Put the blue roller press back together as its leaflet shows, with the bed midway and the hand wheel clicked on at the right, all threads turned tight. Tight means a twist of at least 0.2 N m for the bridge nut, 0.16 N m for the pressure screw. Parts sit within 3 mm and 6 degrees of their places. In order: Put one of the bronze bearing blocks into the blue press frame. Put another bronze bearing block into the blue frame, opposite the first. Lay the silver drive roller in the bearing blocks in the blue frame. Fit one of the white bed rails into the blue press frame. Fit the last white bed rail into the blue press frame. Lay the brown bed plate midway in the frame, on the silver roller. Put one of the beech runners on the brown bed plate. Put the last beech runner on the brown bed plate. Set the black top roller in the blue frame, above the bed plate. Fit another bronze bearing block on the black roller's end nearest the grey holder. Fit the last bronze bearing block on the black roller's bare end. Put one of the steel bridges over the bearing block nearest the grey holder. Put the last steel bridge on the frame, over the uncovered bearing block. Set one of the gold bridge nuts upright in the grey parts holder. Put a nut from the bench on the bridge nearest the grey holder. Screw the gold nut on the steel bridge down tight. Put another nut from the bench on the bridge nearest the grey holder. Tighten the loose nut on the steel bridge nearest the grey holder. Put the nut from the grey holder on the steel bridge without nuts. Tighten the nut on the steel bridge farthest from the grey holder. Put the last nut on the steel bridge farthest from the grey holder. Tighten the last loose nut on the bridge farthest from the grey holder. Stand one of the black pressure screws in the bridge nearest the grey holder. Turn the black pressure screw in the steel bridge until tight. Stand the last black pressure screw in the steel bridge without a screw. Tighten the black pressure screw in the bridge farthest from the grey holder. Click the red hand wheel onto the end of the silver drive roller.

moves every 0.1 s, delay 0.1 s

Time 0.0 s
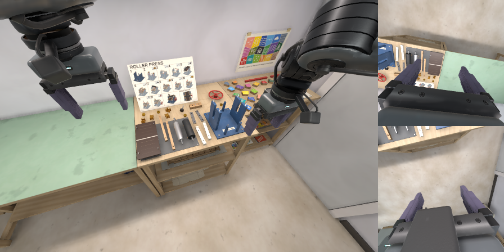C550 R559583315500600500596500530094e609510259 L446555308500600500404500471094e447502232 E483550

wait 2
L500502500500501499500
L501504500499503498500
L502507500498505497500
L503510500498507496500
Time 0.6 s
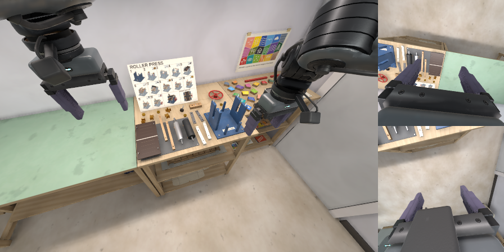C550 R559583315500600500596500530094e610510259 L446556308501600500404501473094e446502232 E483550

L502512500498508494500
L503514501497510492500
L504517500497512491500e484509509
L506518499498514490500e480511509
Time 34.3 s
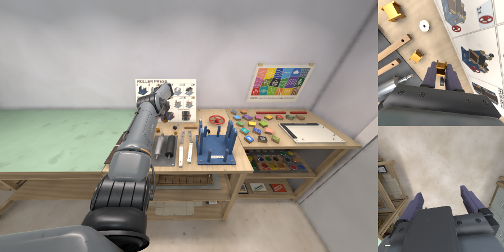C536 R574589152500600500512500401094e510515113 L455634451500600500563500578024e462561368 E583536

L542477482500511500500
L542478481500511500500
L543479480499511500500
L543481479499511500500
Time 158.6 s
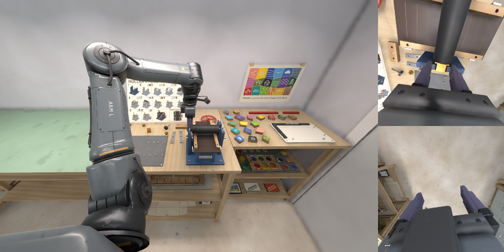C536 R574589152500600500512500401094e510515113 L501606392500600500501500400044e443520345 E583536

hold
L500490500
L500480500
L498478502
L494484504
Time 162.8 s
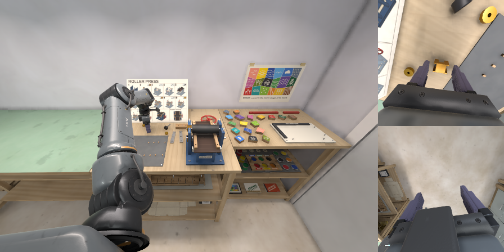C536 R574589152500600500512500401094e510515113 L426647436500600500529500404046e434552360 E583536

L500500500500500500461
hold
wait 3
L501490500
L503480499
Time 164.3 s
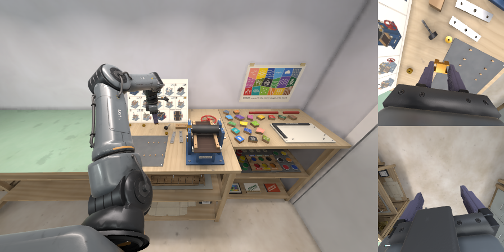C536 R574589152500600500512500401094e510515113 L447621428500600500524500403035e436534353 E583536

L540470485499504500500
L540471485499503500500
L542472485500503499500
L542473485500503499500
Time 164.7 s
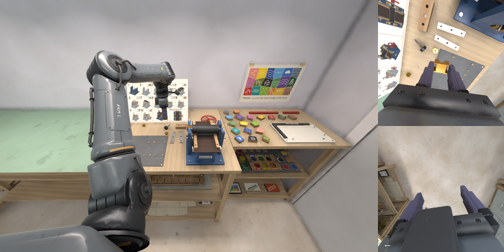C536 R574589152500600500512500401094e510515113 L464608421499600500519500402035e442525348 E583536

L542475484499503500500
L544478484499504500500
L545481484500503500500
L547483483500503499500e519494497
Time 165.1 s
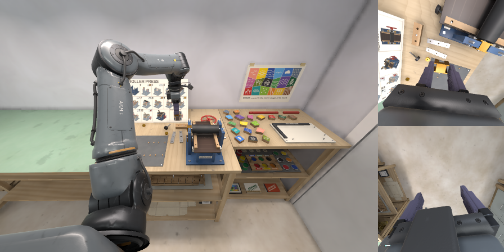C536 R574589152500600500512500401094e510515113 L483597414500600500514500401035e450519345 E583536

L548485483500504499500e521496498
L548488483500504500500
L548492482500503500500
L548496482500503500500
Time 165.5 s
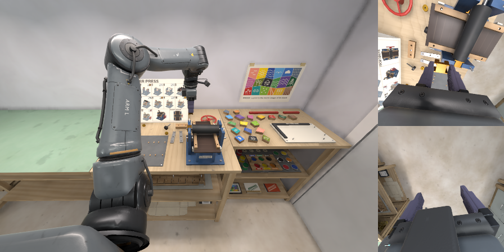C536 R574589152500600500512500401094e510515113 L505590407500600500508500400035e460516343 E583536

L548499482499503499500
L549501482500503499500
L548504483500503500500
L546507484500503500500
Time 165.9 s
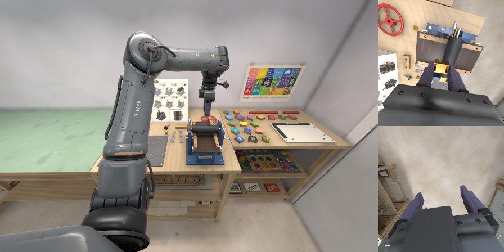C536 R574589152500600500512500401094e510515113 L526589399500600500504500400035e472516342 E583536

L538512486
L528515490
L515517495
L505516498
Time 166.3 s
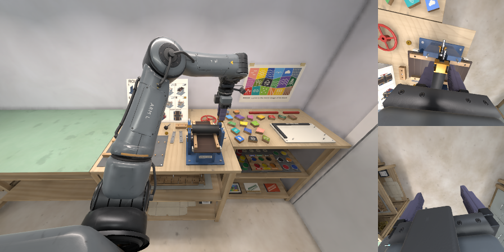C536 R574588152500600500512500401094e510515113 L543594392499600500501500400035e484518342 E583536

L500510500
hold
L500500500
hold
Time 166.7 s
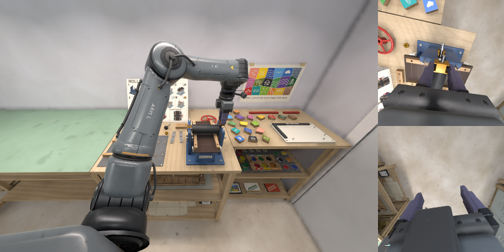C536 R574588152500600500512500401094e510515113 L544599392500600500501500400035e483520344 E583536

hold
hold
L500503500500501500500
L499506500
L499507500
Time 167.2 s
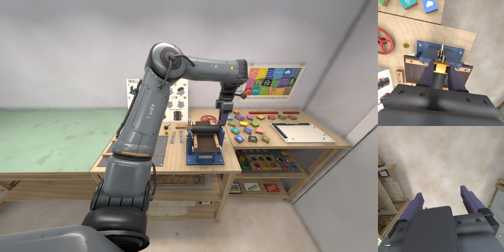C536 R574588152500600500512500401094e510515113 L544600392500600500500500400035e483520344 E583536

L500505500
L500506499
L500507498
hold
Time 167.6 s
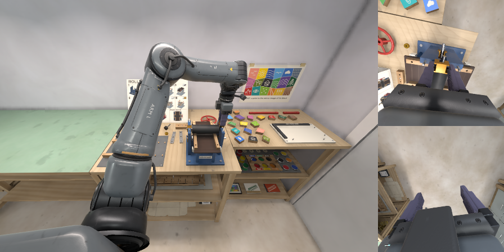C536 R574589152500600500512500401094e510515112 L544601392500600501500501400035e483521344 E583536

L500507497
hold
hold
L500503500500500501500
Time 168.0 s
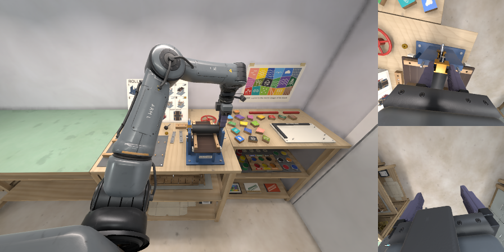C536 R574588152500600500512500401094e510515113 L544603392500600500500500400035e483521345 E583536

L500506500
L500506500
L500506500500500500510
L500504500500500500509
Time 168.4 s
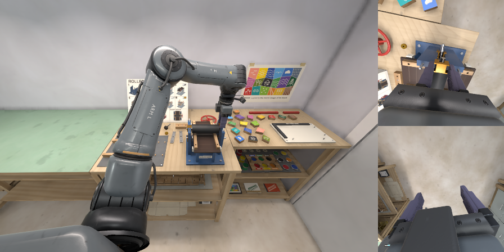C536 R574588152500600500512500401094e510515113 L544606392499600500500500400035e483522346 E583536

hold
hold
hold
hold
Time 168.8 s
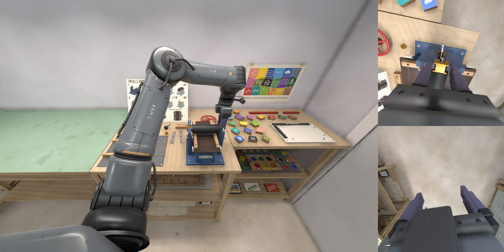C536 R574589152500600500512500401094e510515113 L544606392499600500500500400044e483523346 E583536

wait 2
L500489500
L499476500
L496467502500498500500
L490463505500496500500
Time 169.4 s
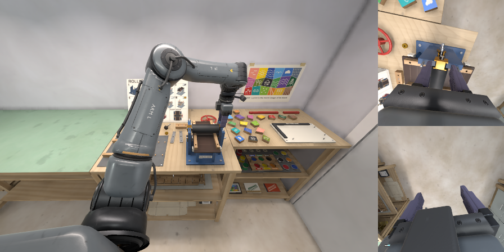C536 R574588152500600500512500401094e510515113 L544601392499600500500500400044e483520344 E583536

L480464510500491500500
L471467514500486500500
L466476516500484500500e489496500
L464486517500483500500e487497502
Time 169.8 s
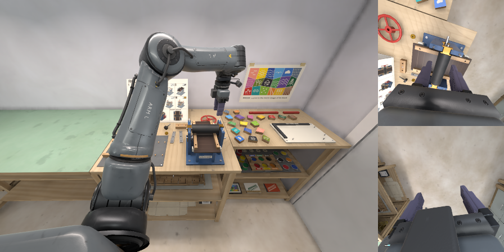C536 R574589152500600500512500401094e510515113 L536585396500600500514500401044e482515339 E583536

L462497518499482500500e484498502
L462504519500481500500e481501506
L464512518500481501500e479504509
L465517517500482501500e478505510
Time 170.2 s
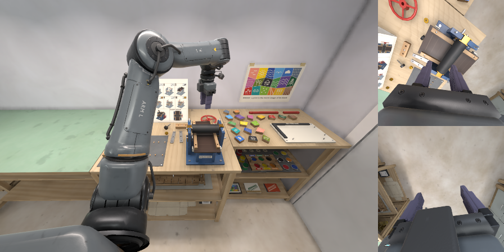C536 R574588152500600500512500401094e510515113 L519582404500600500540500408044e474514341 E583536

L467522516500482500500e476509512
L469526515500482500492e475514514
L471529514500482500500e477514513
L473530513501482500500e479512510
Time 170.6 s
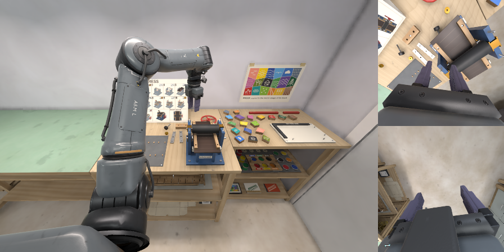C536 R574589152500600500512500401094e510515112 L505592411500600499564499423044e463519346 E583536

L474532512501482501500
L475533512500482500500
L477533512500482500500
L477534512501482500500
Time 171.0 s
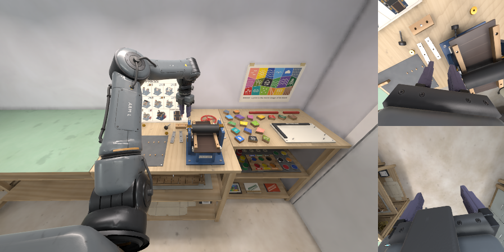C536 R574588152500600500512500401094e510515113 L493606417500600499583499444036e454526352 E583536

L478535511501481500500
L478536510500481500500
L478536511500482500500
L478537511500483500500
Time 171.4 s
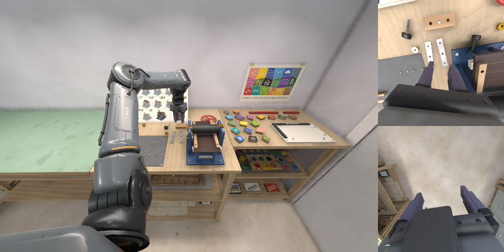C536 R574588152500600500512500401094e510515113 L482624422500600499596499474036e446538358 E583536

L480539510500486500500
L482539509501490500500
L489531505501495500500
L495521502
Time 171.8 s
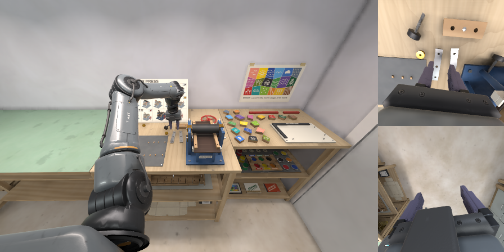C536 R574588152500600500512500401094e510515113 L474639426501600500600499491036e443546361 E583536

L498510501
hold
hold
hold
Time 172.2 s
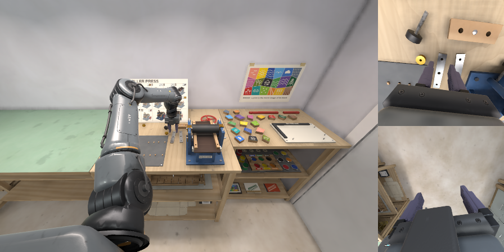C536 R574588152500600500512500401094e510515113 L473644427501600500600499493036e443548362 E583536

L501500500
hold
hold
hold
L500507501
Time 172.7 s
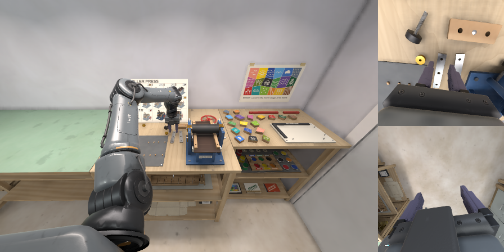C536 R574588152500600500512500401094e510515113 L473644427501600500600499493036e443548362 E583536

L500513501
L500516500
L500514500500499501500
L500509500
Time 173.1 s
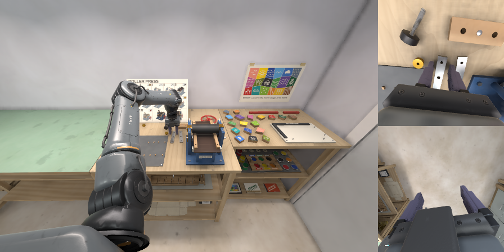C536 R574588152500600500512500401094e510515113 L473651427500600500600500493036e444552363 E583536

hold
hold
L500500500500500500464
hold
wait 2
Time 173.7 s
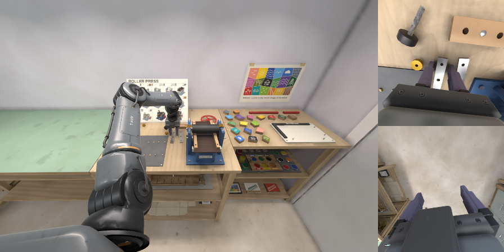C536 R574588152500600500512500401094e510515113 L473651427500600500600500493036e444552363 E583536

hold
hold
hold
hold
L500489500
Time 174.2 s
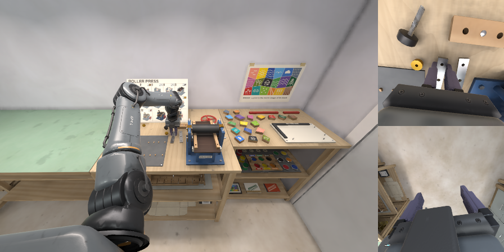C536 R574588152500600500512500401094e510515113 L473651427500600500600500494021e444552363 E583536

L501477499
L504464497
L507457493
L509453491500499500500
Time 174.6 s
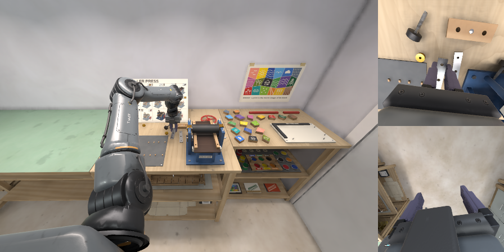C536 R574588152500600500512500401094e510515113 L474640426500600500600500493021e443547361 E583536

L511452489500498500500
L512452488499498500500e505471486
L513453487499498499500e509469485
L516455485499498500500e511467481
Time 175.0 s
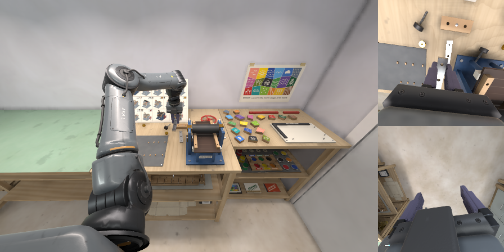C536 R574589152500600500512500401094e510515113 L479619421500600500600500496021e443536356 E583536

L519457482500498500500e511471482
L524465477e506478485
L527473472499499500500
L528478471499498500500
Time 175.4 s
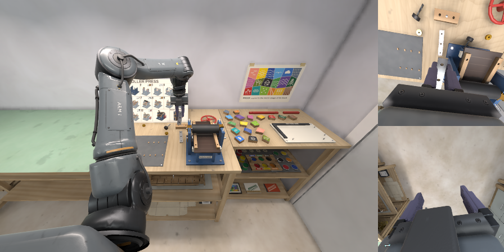C536 R574589152500600500512500401094e510515113 L488602412500600501600500498021e447523348 E583536

L527482473e505487489
L521489479e506487489
L515498485e504493494
L508507492
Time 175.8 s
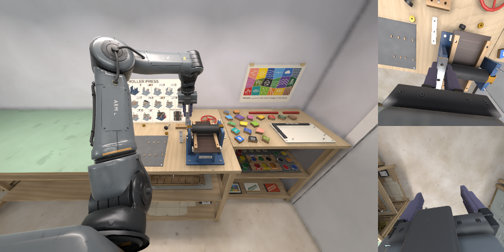C536 R574589152500600500512500401094e510515113 L499596401500600500600500500021e449517344 E583536

L503512498
L500508500
hold
L500500501
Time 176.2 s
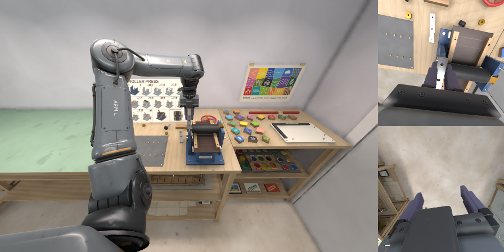C536 R574589152500600500512500401094e510515113 L500599400500600500600500500021e448519345 E583536

L500500501500499500500
hold
hold
L500502500
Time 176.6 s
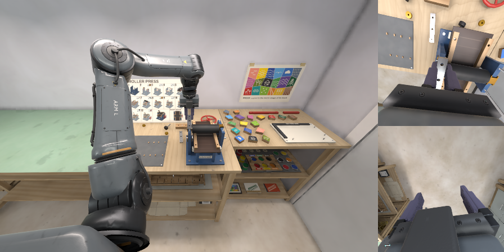C536 R574589152500600500512500401094e510515113 L500599400500600500600500501021e448519345 E583536

L500506500
L500507500
L500505500
hold
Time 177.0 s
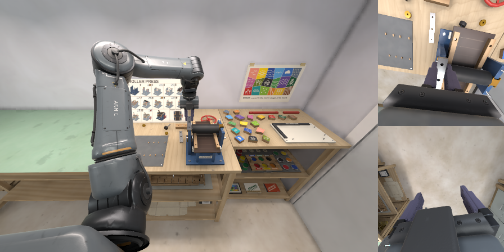C536 R574589152500600500512500401094e510515113 L500602400500600500600500501021e448520345 E583536

hold
hold
L500504500
L500509500
L500511500
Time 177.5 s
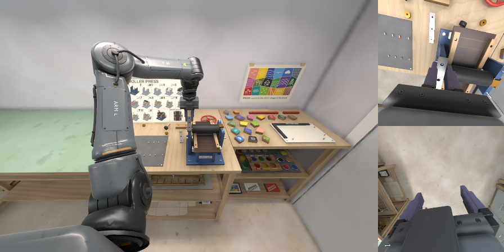C536 R574589152500600500512500401094e510515112 L500603400500600500600500501021e447520346 E583536

L500509500500500500511
L500505500
hold
L500501500
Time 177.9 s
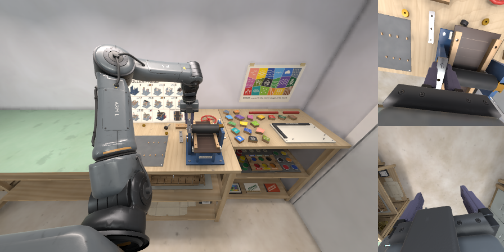C536 R574589152500600500512500401094e510515113 L500606400500600500600500501021e447522347 E583536

hold
hold
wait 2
L500489500
L500479500
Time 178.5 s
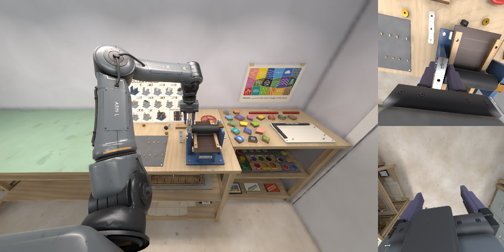C536 R574589152500600500512500401094e510515112 L500607400500600500600500501032e447522347 E583536

L499474502
L498476504500500500504
L493485512
L488498521
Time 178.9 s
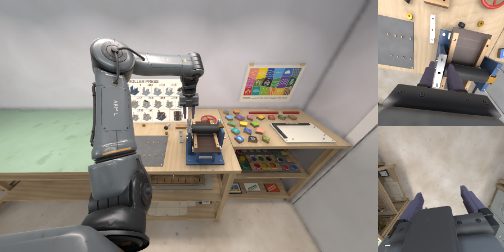C536 R574589152500600500512500401094e510515113 L500597401500600500600500501032e449518344 E583536

L485511528499499500500
L484521530500498500500
L485532528500498500500
L487540524500498500500
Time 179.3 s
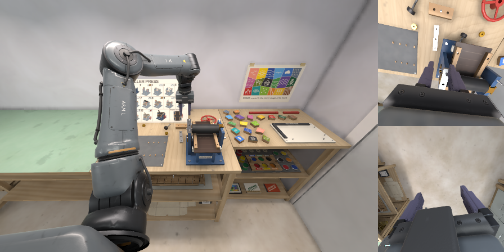C536 R574589152500600500512500401094e510515112 L494600412500600500600500502036e452521347 E583536

L489544521501498501500
L490546519501497500500
L491547517
L492547515501498500500
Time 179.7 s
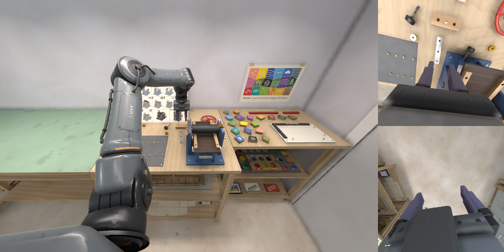C536 R574589152500600500512500401094e510515112 L488619422500600499600500506036e453532356 E583536

L494544513
L495540510501498500500
L497531506
L499521502500500500500
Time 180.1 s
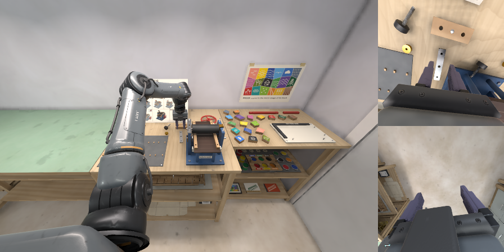C536 R574589152500600500512500401094e510515112 L485640428500600500600500509036e453546363 E583536

L500510501
hold
hold
hold
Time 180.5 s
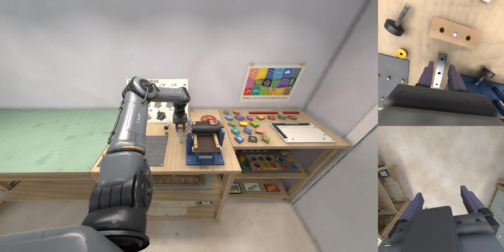C536 R574589152500600500512500401094e510515112 L485644428500600500600500509036e454547363 E583536

hold
L500507500
L500514500
L500517500
L500514500
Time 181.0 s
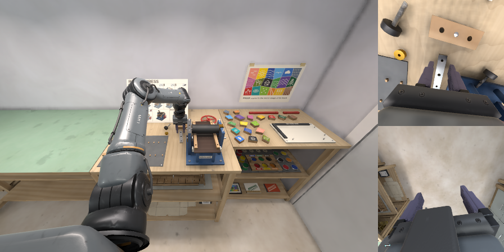C536 R574589152500600500512500401094e510515113 L485647428500600500600500509036e454549364 E583536

L500509500
hold
hold
L500499501501501500464
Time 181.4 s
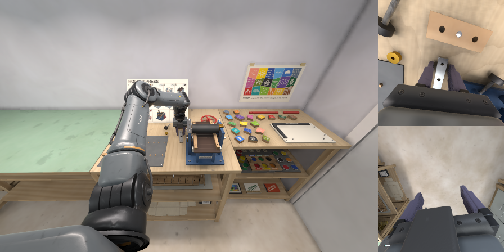C536 R574589152500600500512500401094e510515113 L485652428500600500600500509036e454552365 E583536

hold
L500500500500500500500
hold
hold
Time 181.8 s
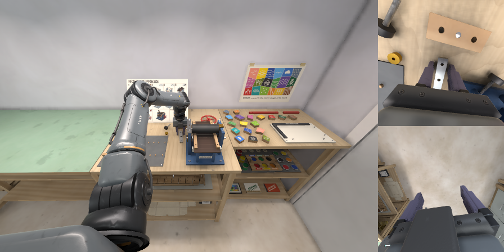C536 R574589152500600500512500401094e510515113 L485651428500600500600500508029e454551365 E583536

hold
hold
hold
L501489500
L502476501
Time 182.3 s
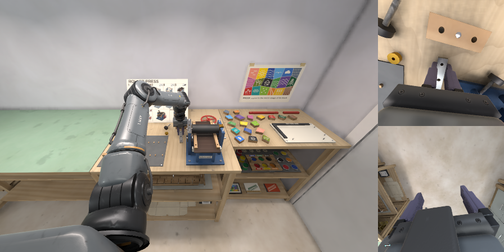C536 R574589152500600500512500401094e510515113 L485651428500600500600500508021e454551365 E583536

L505463506
L509456510
L514452512499501500500
L518452512
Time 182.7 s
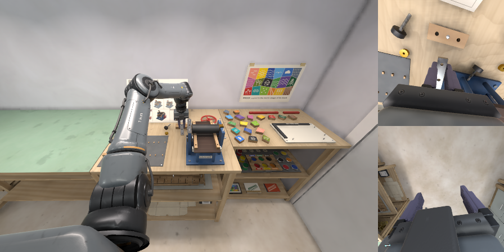C536 R574589152500600500512500401094e510515113 L489632432500600500600500507021e460543362 E583536

L523454510500501500500
L528457506500502500500
L535463498500502500500
L540469491
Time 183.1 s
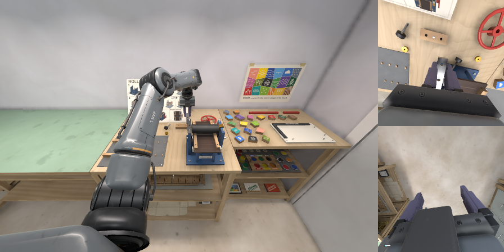C536 R574589152500600500512500401094e510515113 L499614434500600500600500505021e472539359 E583536

L541476484500501500500
L542481478500502500500
L541485472
L540485469499501500500
